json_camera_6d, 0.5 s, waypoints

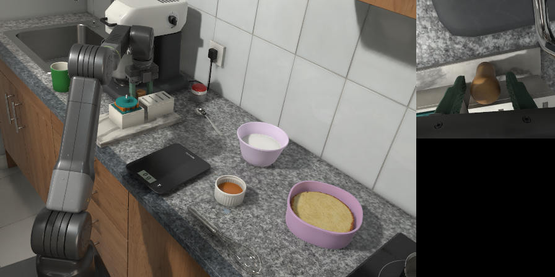R -246 -155 1549, -11 83 54, 83 -22 52, 55. Base. Camera 808, 11 -83 -55
{"arm": {"position": [-0.246, -0.155, 1.549], "rotation": [-0.553, -0.505, 0.663, 0.826, -0.224, 0.518], "gripper": 0.055}, "base": [0.000, 0.000, 0.000]}

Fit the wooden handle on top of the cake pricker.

{"arm": {"position": [-0.247, -0.151, 1.552], "rotation": [-0.552, -0.508, 0.661, 0.826, -0.228, 0.516], "gripper": 0.025}, "base": [0.000, 0.000, 0.000]}
